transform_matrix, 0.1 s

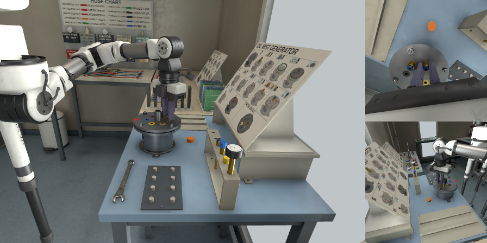R 625 66 967, 0 0 -100, 53 -85 0, 14. Camera 485 -579 1237, 26 88 -40, 96 -27 5
matrix: 0.847 0.532 -0.001 0.625 0.532 -0.847 0.000 0.066 -0.001 0.000 -1.000 0.967; gripper: 0.014

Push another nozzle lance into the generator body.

matrix: 0.847 0.532 -0.006 0.625 0.532 -0.847 -0.005 0.065 -0.008 0.001 -1.000 0.968; gripper: 0.029
